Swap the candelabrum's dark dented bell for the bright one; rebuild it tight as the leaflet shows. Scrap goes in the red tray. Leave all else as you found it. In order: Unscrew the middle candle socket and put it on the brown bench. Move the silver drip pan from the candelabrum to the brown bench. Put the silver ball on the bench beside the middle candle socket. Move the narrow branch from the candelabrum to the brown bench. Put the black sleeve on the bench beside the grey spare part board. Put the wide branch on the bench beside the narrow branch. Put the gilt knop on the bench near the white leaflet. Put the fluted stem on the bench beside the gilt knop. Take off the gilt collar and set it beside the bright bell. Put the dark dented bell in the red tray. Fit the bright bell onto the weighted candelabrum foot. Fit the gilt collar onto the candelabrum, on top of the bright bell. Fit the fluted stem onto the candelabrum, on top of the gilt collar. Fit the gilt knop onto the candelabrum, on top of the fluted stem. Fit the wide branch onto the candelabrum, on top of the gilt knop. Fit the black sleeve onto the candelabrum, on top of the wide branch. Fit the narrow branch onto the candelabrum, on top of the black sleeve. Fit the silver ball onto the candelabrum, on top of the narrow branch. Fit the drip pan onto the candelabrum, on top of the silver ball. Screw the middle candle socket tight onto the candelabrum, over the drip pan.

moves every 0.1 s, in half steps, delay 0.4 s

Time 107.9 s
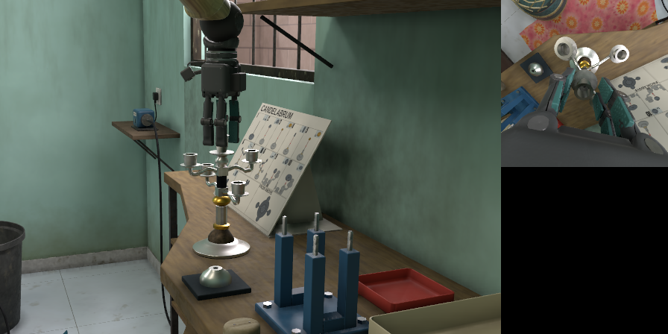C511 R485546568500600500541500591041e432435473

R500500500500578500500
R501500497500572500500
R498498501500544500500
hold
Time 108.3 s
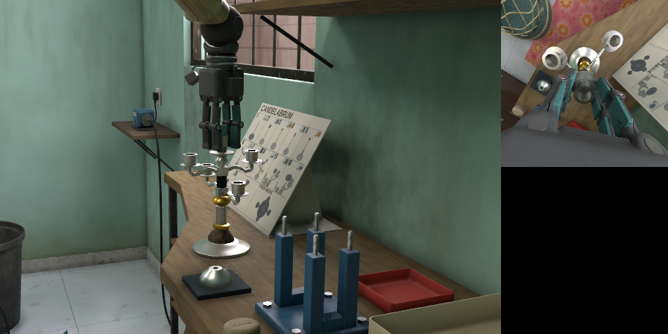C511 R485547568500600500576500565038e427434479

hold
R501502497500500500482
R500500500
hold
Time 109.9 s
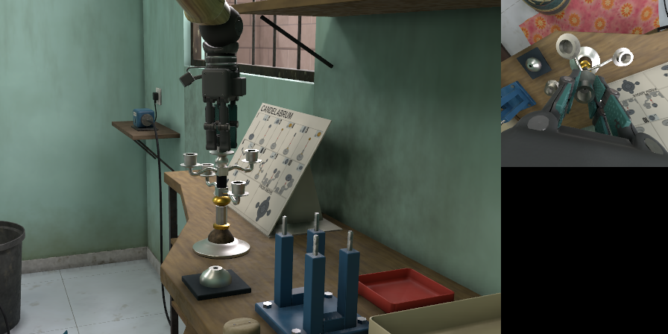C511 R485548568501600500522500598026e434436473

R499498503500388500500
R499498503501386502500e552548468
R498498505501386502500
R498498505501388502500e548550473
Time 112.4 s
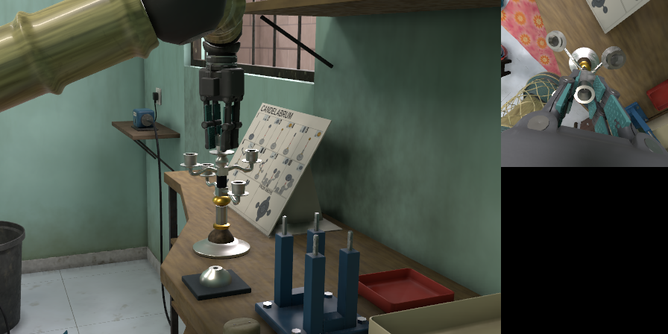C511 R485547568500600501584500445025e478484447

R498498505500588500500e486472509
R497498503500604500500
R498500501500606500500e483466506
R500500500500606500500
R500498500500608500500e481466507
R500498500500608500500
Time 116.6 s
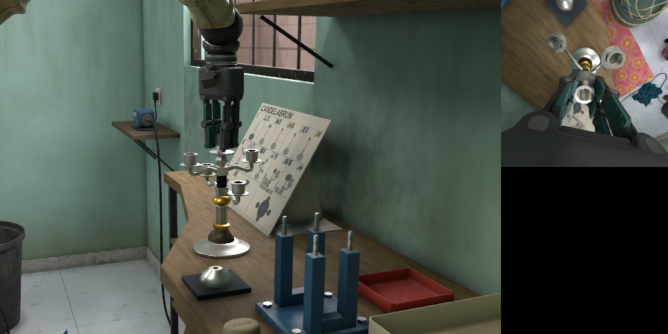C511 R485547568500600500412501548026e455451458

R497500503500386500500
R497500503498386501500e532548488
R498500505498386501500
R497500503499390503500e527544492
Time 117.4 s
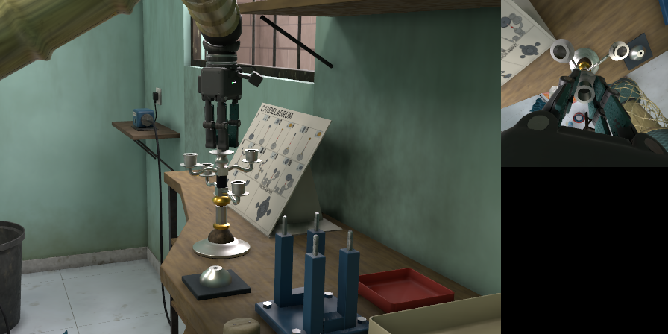C511 R485547568500600500470500405026e472473449

R497500503500392500500
R497500503500412500500e515530499
R497500503500454500500
hold
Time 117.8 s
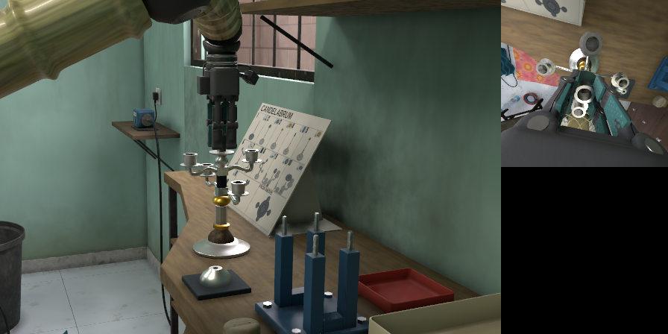C511 R485547568500600500547500412026e476480448

hold
R498500501
hold
hold
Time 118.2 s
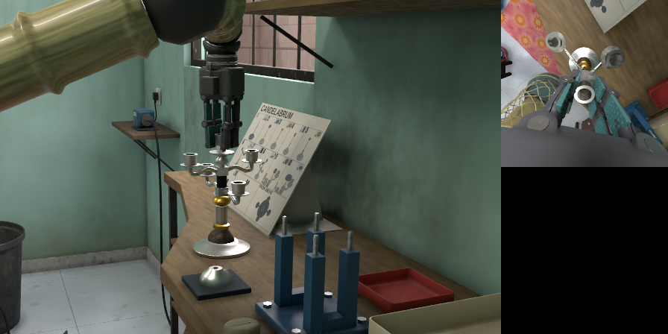C511 R485547568500600500583500445026e478484448

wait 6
R498500501500542500512
R497500503500586500500e487472505
R497498503500606500500
R501498502500608500500e483466506
R502498499502606499500
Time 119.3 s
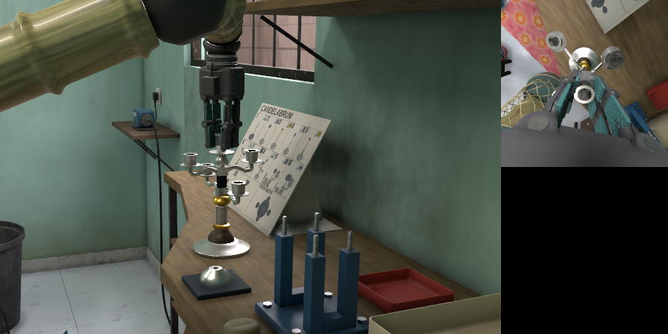C511 R485547568500600500583500445026e478484448

R499500498502606499500e482466504
R498498501500608500500
R498498501500610500500e478462510
R500498500500610500500
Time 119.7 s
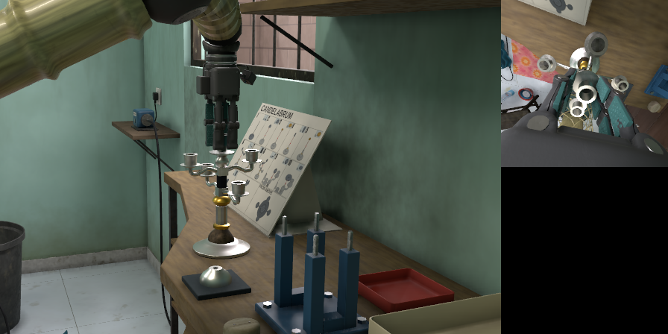C511 R485547568500600500518500402038e474475449

R499500498500612500500e472460511
R500498500502612499500
R499500503502612499500e468456516
R498498501500610500500
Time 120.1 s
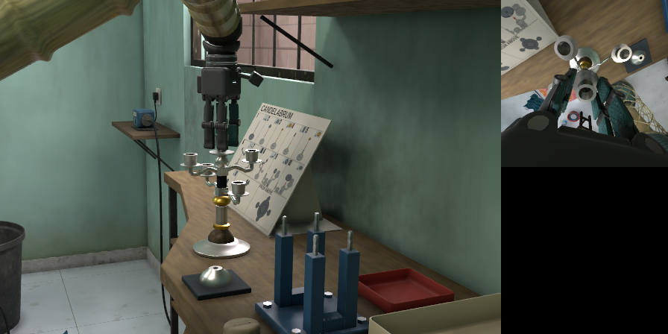C511 R485547568500600500450500413038e470469450

R499500498500610500500e464456522
R500498500500612500500
R500498500500612500500e459458526
R500498500499610498500
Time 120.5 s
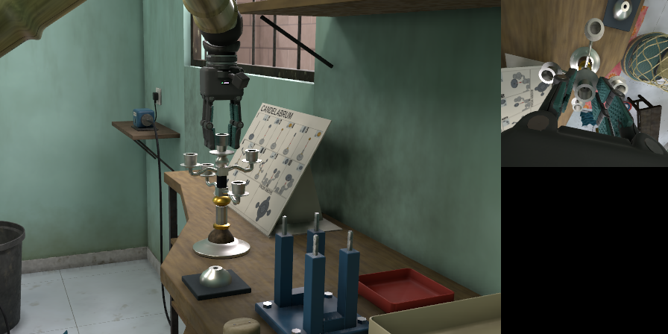C511 R485547568500600501402500480038e463460453

R500500500500610500500e451458534
R498498501500610500500e449460536
R500498500500612500500
R500498500499614498500e443460543
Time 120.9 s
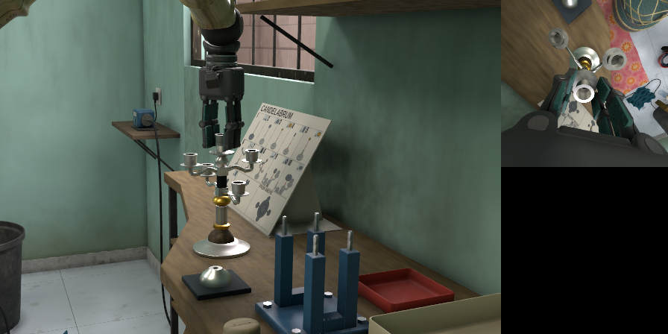C511 R485547568500600500419500558038e455450458

R498498501499612498500
R498500501500610500500
R500500500502610499500e437474549
R500498500499612498500
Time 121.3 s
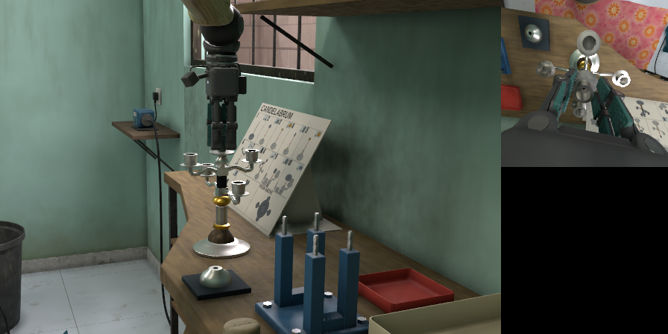C511 R485547568500600500488500599038e443441466

R499498498500608500482e437482554
R500498500500544500500
R500500500500456500500e527506475
R501502497500402500500
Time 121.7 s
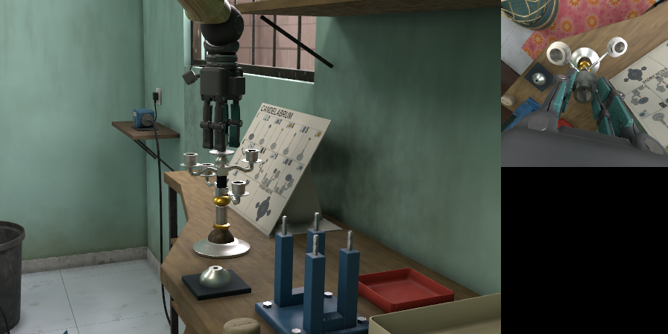C511 R485547568500600500566500575038e430434476

R499502498500386500500e568524442
R500502500500386500492
R500500500500384500500e569534446
R501500502499386503500
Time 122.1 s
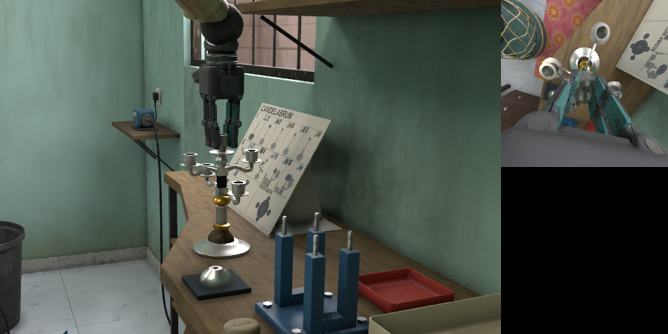C511 R485547568500600500579500561026e428434478

R499500503499386503500e564544454
R499500503500386500500
R499502503500386500500e558546461
R500500504501388502500
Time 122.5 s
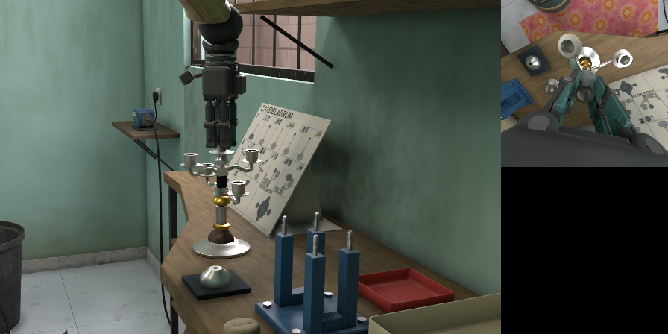C511 R485547568501600500518500598026e438438469

R500502504501386502500e554550467
R499502503501386502500
R500500504500386500500e544552475
R500500504498386501500
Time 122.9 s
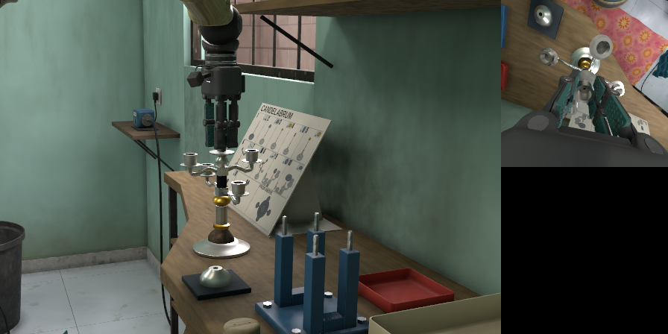C511 R485547568501600500440501580026e451447461

R499502503498388501500e540550481
R497500503501388502500
R498500505501386502500e535550485
R498500505500386500500
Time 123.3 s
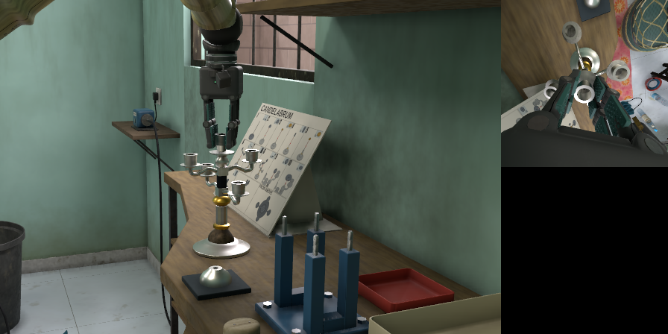C511 R485547568500600500400500509026e461456454

R497500503500386500500e529546491
R497500503500388500500
R497500503498388501500e523544493
R497500503498390501500
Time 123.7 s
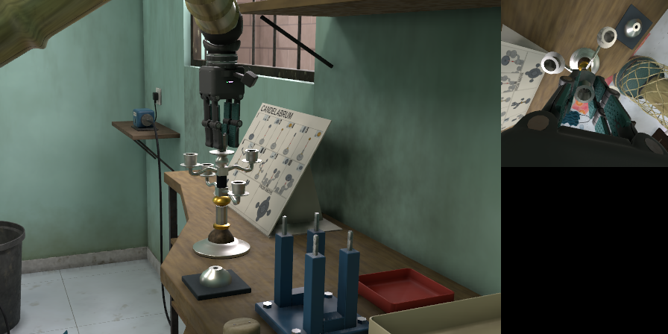C511 R485547568500600500434500425026e470468450

R497500503500392500500e520540497
R497500503500392500500
R499500503500392500500e518538497
R497500503500412500500
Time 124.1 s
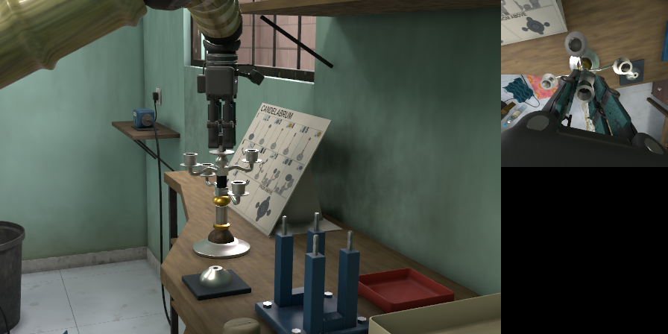C511 R485546568500600500509500400026e474477449

R497500503500454500500
hold
hold
R498500501
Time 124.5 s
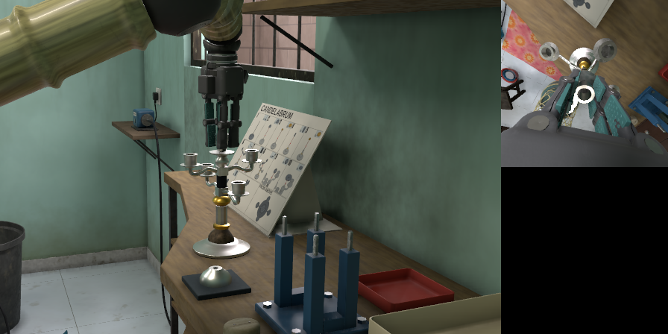C511 R485547568500600500571500430026e477483448

hold
hold
hold
hold
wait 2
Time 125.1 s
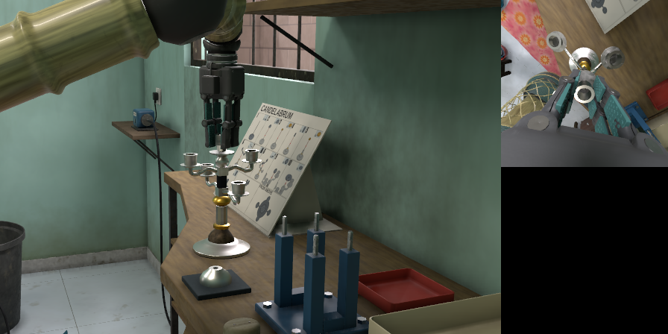C511 R485547568500600500583500445026e478484448

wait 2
R498500501500542500512
R497500503500586500500e487472505
R497500503500606500500
R500498500500608500500e484468504
R499498498500608500500
R500500500502606499500e482466504
R501500502502606499500
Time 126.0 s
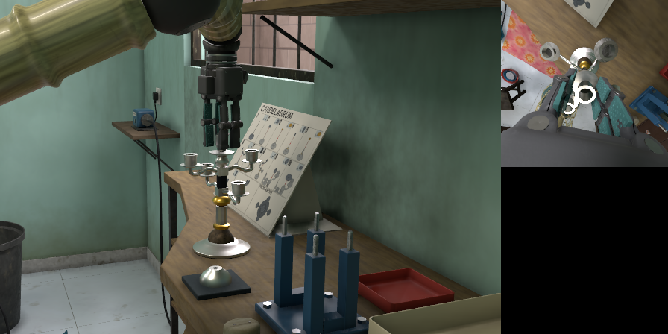C511 R485547569500600500547500411038e475479449

R500500500500610500500e478462508
R500498500500610500500
R498498501500610500500e473458512
R498498501500612500500
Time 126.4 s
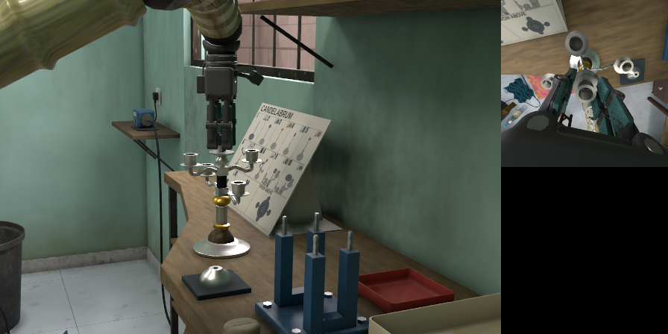C511 R485547568500600500468500405038e471471450

R500500500500612500500e468456516
R500498500499612498500e466458517
R500498500499610498500
R498500501502612499500
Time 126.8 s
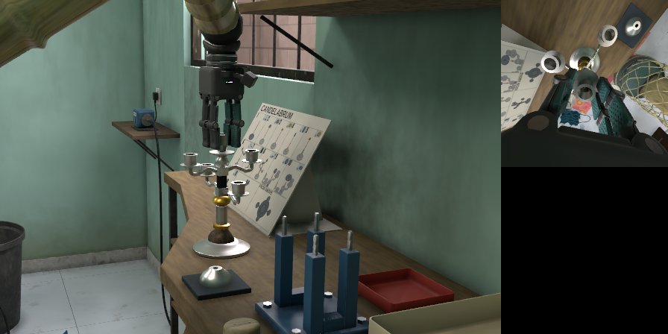C511 R485547568500600500414500450038e467465452

R498498501502612499500e458454524
R499498498500612500500
R499500498500612500500e453458533
R500500500500610500500
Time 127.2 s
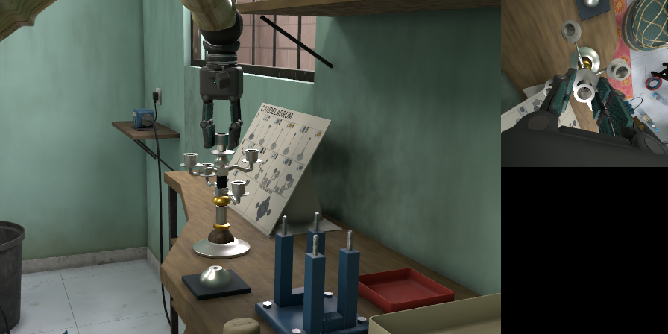C511 R485547568500600500405500530038e459455456

R498498501500610500500e446462539
R500498500500612500500
R500500500499612498500e440466546
R500498500499610498500
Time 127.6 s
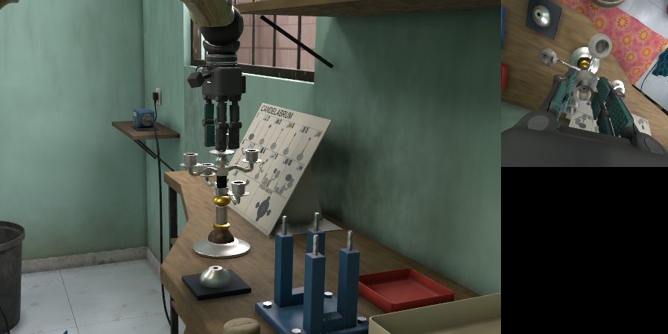C511 R485547568500600500459500591038e450445462

R498500501500610500500
R500498500500612500500e437476554
R500498500499612498500
R500500500499610498500e436484556
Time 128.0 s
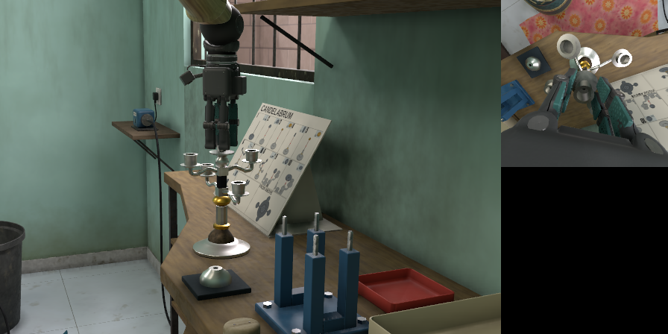C511 R485547568500600500539500592038e437438471

R498500501499608498482
R500500500500546500500
R500500500500456500500e528502472
R499502498500402500500
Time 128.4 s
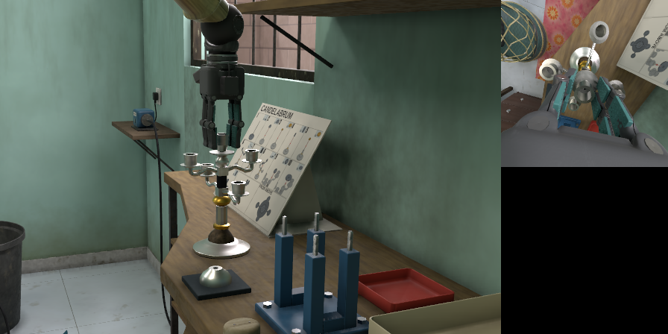C511 R485547568500600500597500523038e420432485

R497500499500386500500
R498500501500386500492e570522437
R498500501501384502500
R500500500499386503500
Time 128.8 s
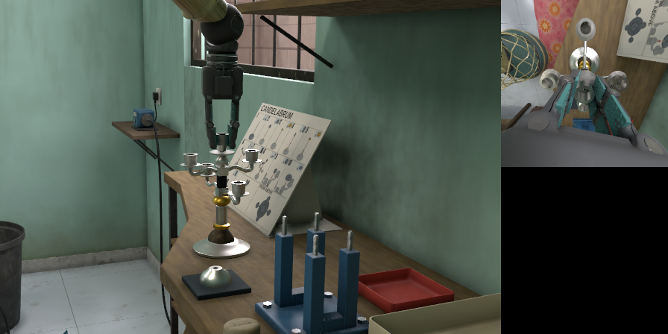C511 R485547568500600500594500533026e421432484

R498500501499384503500e569534446
R499500503499386503500
R501500502501386502500e565542452
R499500503500386500500
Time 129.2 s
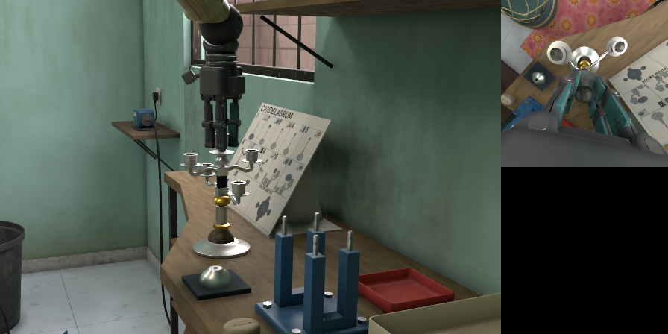C511 R485547568501600500548500588026e432435475

R499500503500386500500e559548458
R499500503501386502500
R499500503501386502500
R500500504500386500500e548550473
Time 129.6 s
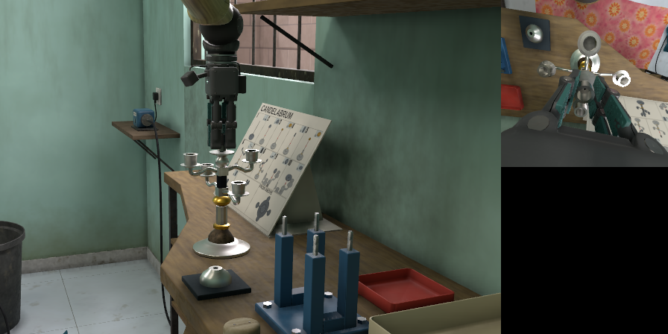C511 R485547568500600500468500595026e445442465

R500500504500386500500
R499500503499388503500e543552477
R499500503499388503500
R498500505500386500500e537550484
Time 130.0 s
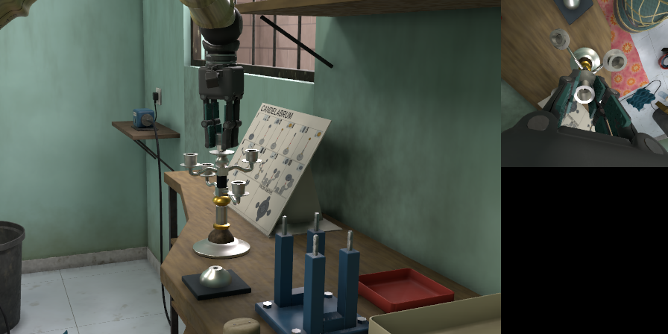C511 R485547568500600500408500539026e456451457

R498500505500386500500
R499500503500388500500e530546489
R497500503500388500500
R497500503499388503500e527546492
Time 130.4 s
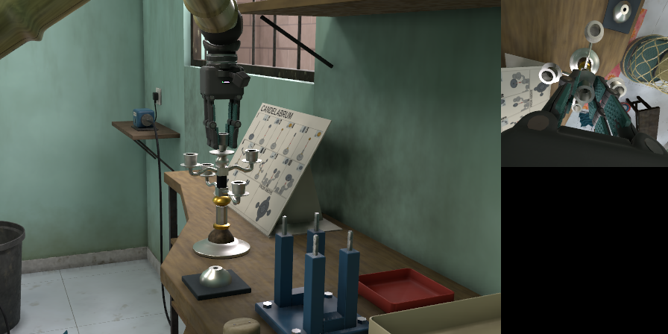C511 R485547568500600500409500458026e465461453

R497500503498390501500
R497500503500392500500e521540494
R497500503500394500500
R497500503500392500500e518538497
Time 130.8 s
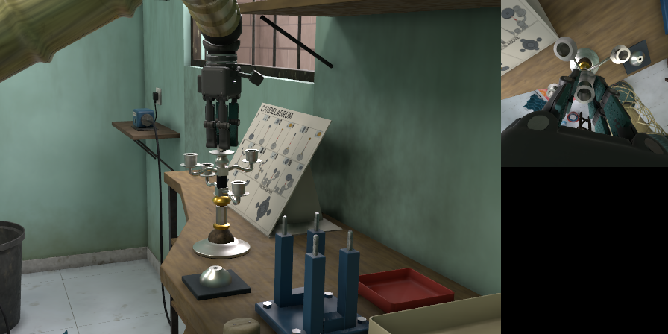C511 R485547568500600500480500402026e472473449

R497500503500390500500
R497500503498412501500e513532501
R497500503498454501500
hold
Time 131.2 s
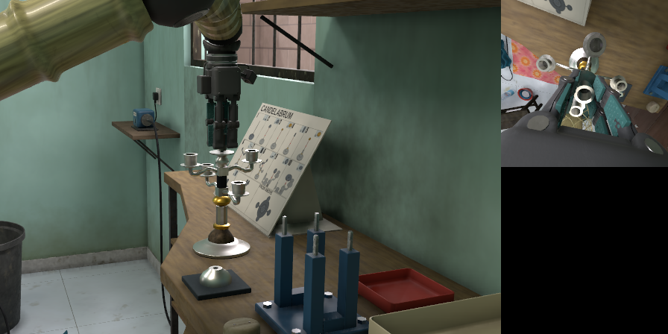C511 R485547568500600500555500417026e476481448

hold
R498500501
hold
hold
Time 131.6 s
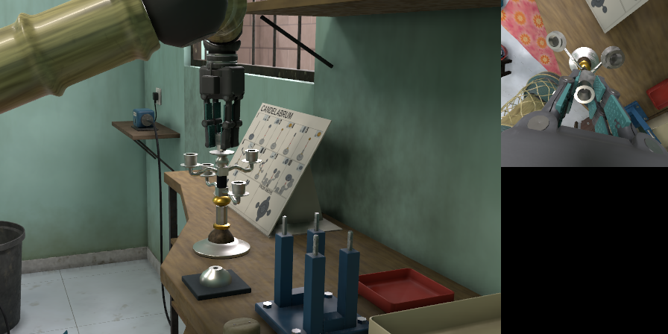C511 R485547568500600500584500445026e478485448

hold
R499500503500544500512
R497500503502588499500e489474504
R497498503502606499500
R498500501500606500500e484468504
R500498500500608500500
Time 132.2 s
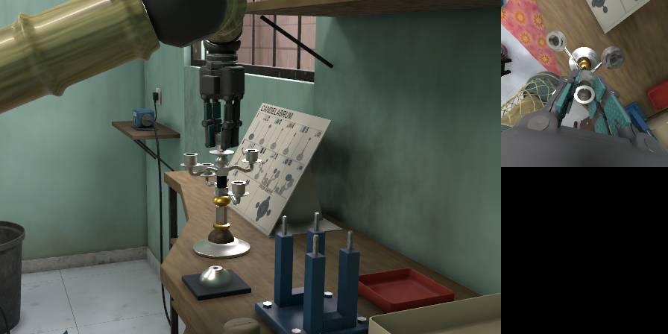C511 R485547568500600500582500443026e478485448

R500498500500608500500e481464505
R500496500500606500500
R500500500500606500500e479464508
R500500500499608498500
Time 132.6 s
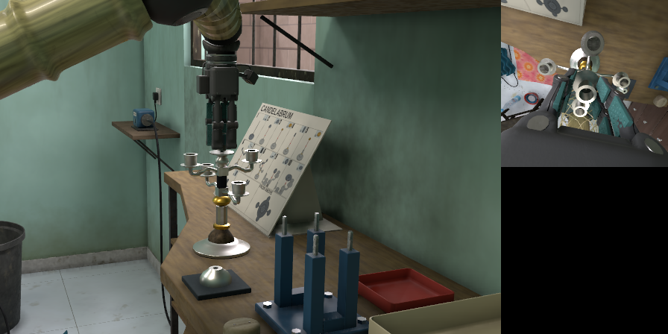C511 R485547568500600500508500400038e474476449

R500500500501608497500e474460510
R498498501502612499500
R499498498500612500500e471458513
R500498500500612500500
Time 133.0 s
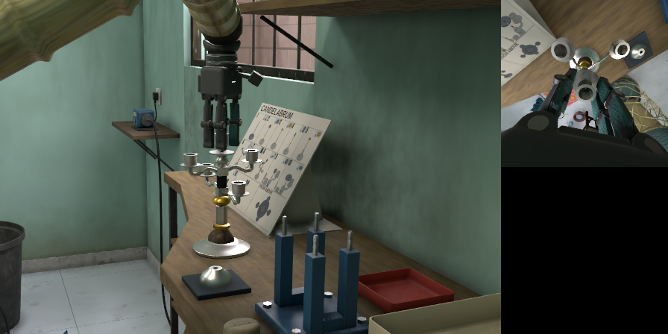C511 R485547568500600500442500418038e471470450

R500500500500610500500e464456518
R498500501500610500500
R500498500500610500500e458456524
R500498500501612497500e456456525
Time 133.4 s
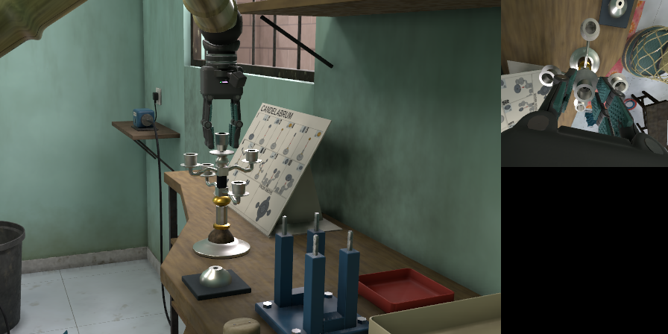C511 R485547568500600500400500498038e462459454

R500498500501612497500
R497498499500610500500
R498498501500612500500e448460539
R500498500500612500500
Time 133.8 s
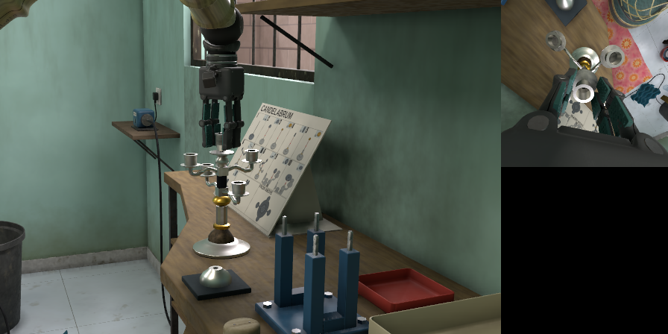C511 R485547568500600500431500573038e453449459

R500500500500612500500
R500500500500610500500e440468546
R498498501499612498500
R500498500499612498500e437474549
